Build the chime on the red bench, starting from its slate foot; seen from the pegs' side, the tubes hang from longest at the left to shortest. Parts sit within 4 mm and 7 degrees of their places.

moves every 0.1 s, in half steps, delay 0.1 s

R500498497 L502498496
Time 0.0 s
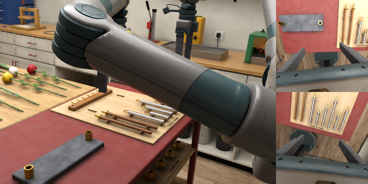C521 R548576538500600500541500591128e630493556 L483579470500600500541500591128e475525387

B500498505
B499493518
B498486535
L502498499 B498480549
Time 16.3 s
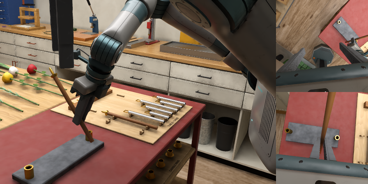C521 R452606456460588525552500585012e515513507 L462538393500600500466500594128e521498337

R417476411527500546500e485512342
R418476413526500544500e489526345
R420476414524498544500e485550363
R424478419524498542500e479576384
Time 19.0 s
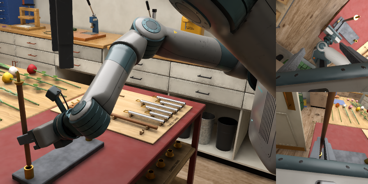C521 R425605427425548546552500585012e507539468 L462538393500600501466500594128e521498337

R503510501
R503510501
R503512501
R503510501
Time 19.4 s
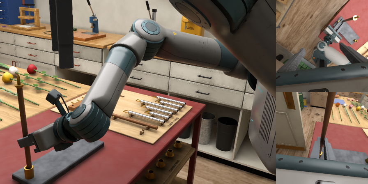C521 R425607427425548546552500585012e507540468 L462538393500600501466500594128e521498337

R503512503
R503512503
R503512503e494524502
R503512501e492534507
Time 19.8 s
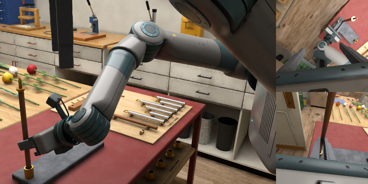C521 R425609427425548546552500585012e507541467 L462538393500600501466500594128e521498337

R503512501e492536507
R503510503501500502500e493530505
R503510503
R503510503
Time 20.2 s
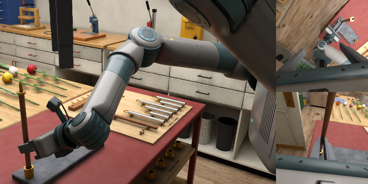C521 R425612427425548546552500585012e505545469 L462538393500600501466500594128e521498337

R503512503
R503512501
R503512501
R503508501
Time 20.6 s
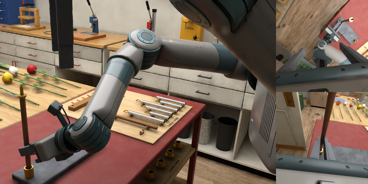C521 R425614427425547546552500585012e505547469 L462538393500600501466500594128e521498337

hold
hold
R503498503
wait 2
R503498503500500500528
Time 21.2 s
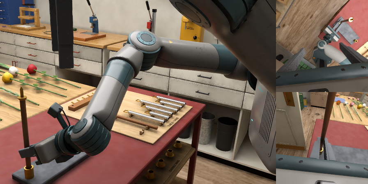C521 R425615427425547546552500585012e505548469 L462538393500600501466500594128e521498337

hold
hold
hold
R508494497
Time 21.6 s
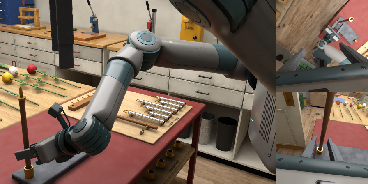C521 R425615427425547546552500585040e505548469 L462538393500600501466500594128e521498337

R522486490
R542474481497500499500
R570462477496500495500
R589460493491500488500
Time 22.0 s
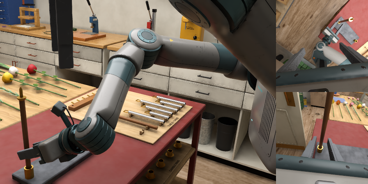C521 R430612424425548545552500585040e506545468 L462538393500600501466500594128e521498337

R589476536486500478500
R583498576480500467500
R576512604477502459500
R573518614474502456500
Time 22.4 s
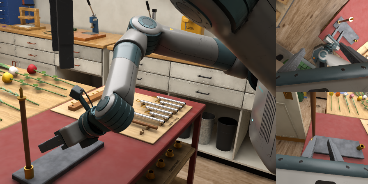C521 R444610433433563540552501586040e505538485 L463538393500600501466499594128e521498337

R573518614474500456500
R573516614474500456500
R575516613474500456500
R576516615474500456500
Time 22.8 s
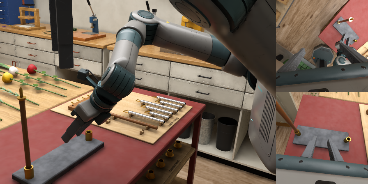C521 R455613451451582529552501586040e507536512 L462538393500600501466499594128e521498337

R576516615474500456500
R576516615476500456500
R575514613475500454500
R577514613473500454500
